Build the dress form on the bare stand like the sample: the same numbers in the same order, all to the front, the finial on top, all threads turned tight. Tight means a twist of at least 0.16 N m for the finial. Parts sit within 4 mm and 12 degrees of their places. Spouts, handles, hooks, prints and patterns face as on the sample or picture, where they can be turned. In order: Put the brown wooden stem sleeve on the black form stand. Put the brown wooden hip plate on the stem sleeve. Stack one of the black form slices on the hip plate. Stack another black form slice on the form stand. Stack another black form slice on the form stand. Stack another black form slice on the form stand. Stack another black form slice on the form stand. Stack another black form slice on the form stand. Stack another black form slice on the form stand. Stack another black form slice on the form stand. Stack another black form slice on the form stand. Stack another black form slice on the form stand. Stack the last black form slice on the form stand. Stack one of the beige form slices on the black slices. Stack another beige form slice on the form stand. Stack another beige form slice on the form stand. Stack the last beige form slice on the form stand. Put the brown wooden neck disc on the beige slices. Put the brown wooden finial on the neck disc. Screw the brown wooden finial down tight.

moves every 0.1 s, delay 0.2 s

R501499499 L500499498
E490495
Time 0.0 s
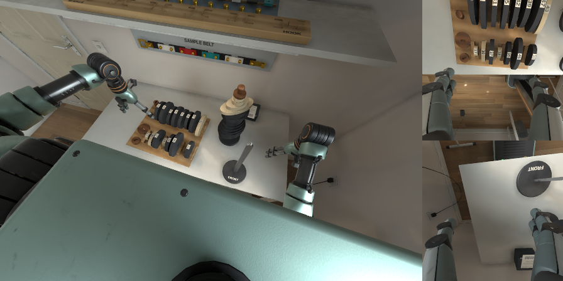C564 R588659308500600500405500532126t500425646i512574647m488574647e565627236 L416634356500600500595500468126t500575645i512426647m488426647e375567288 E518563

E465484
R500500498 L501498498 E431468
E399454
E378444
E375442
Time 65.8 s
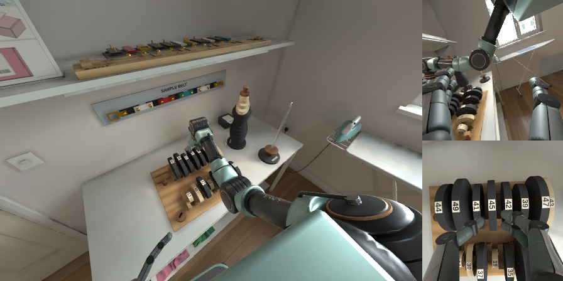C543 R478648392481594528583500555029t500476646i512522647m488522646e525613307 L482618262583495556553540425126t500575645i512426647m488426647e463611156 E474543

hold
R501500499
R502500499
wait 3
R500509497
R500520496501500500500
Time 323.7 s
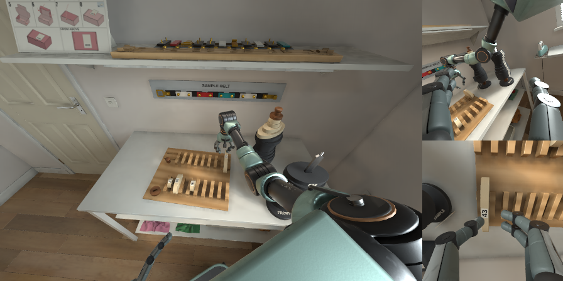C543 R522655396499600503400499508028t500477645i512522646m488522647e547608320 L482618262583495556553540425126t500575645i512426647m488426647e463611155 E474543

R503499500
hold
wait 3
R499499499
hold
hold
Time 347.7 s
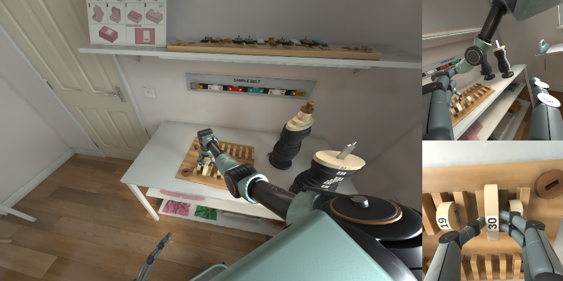C543 R495677387500600499403500525020t500481646i512518647m488518647e528606316 L482618262583495556553540425126t500575645i512426647m488426647e463611155 E474543

R501498499t500527487i500481492m500481491
R501489499t500529485i500479491m500478490
R501479499
R500466499i500478491m500477490
R500455500500499500500
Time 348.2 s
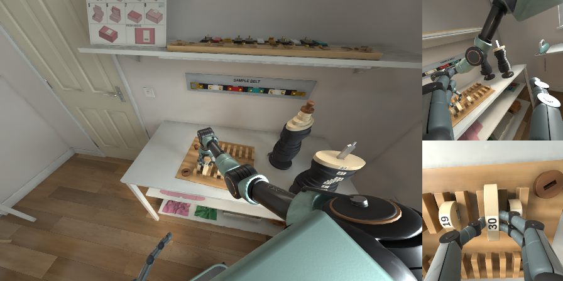C543 R495675387500600499403500525016t500483645i512516646m488516646e529607316 L482618262583495556553540425126t500575645i512426647m488426647e463611155 E474543

R502450507504497500500
R505450515508494500500
R507452520511492499500
R509453522513491499500
R511454522514490498500
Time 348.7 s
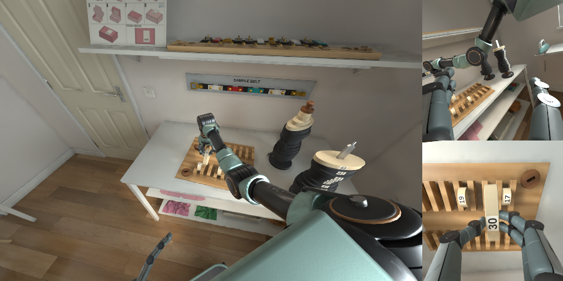C543 R497652392500600507402498519016t500483645i512516646m488516646e529607316 L482618262583495556553540425126t500575645i512426647m488426647e463611156 E474543

R513454520515490498500
R515454518516490497500
R516454516516490496500
R517456514515491495500
R519456513515492494500
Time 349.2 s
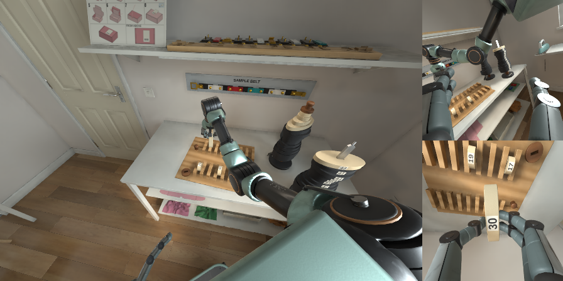C543 R502630402500595531400499503016t500483645i512516646m488516646e532606318 L482618262583495556553540425126t500575645i512426647m488426647e463611155 E474543

R520457511516492493500
R520458508516492493500
R520460505515493492500
R521461503514493491500
R521463501514493491500
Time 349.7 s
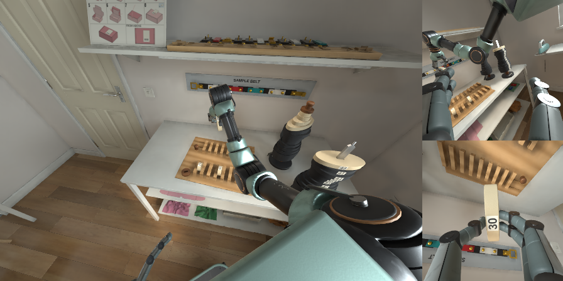C543 R513604410503581559402513487016t500483645i512516646m488516646e537606319 L482618262583495556553540425126t500575645i512426647m488426647e463611155 E474543

R521463500514494490500
R521464499514494489500
R521466497514494488500
R520468495513495488500
R520468494513495488500
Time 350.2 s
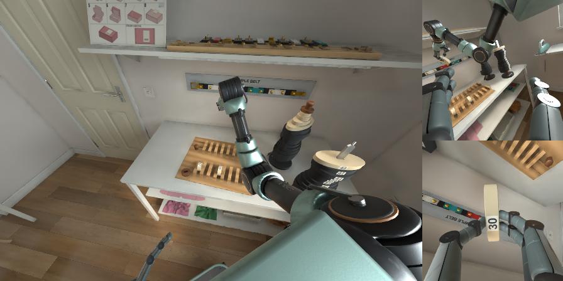C543 R524585411508563578408535482016t500483645i512516646m488516646e543608320 L482618262583495556553540425126t500575645i512426647m488426647e463611155 E474543

R519471493513496487500
R517473492513496487500
R515477492511497487500
R512480492509497488500
R509485494507497491500
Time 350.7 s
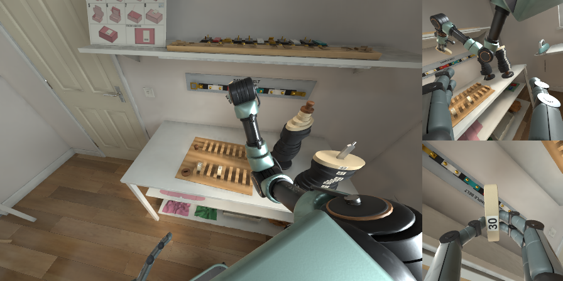C543 R534569409513540591421559485016t500483645i512516646m488516646e552610318 L482618262583495556553540425126t500575645i512426647m488426647e463611156 E474543

R506489495506498493500
R503494497
R501497498
hold
hold
